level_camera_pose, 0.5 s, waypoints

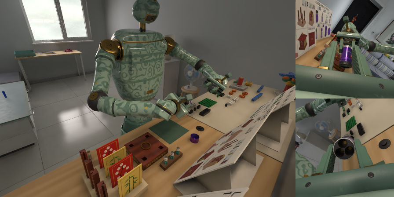R 192 330 619, 63 24 74, 56 52 -64, 38. L 331 285 695, -64 -12 -76, -67 -41 62, 31. Base. Camera 533, 0 45 89, 100 -1 0
R548582405563524574556552436038 L583571424436488424433459562031 B500500500

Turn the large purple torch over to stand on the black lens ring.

R546596413561566544517543411028
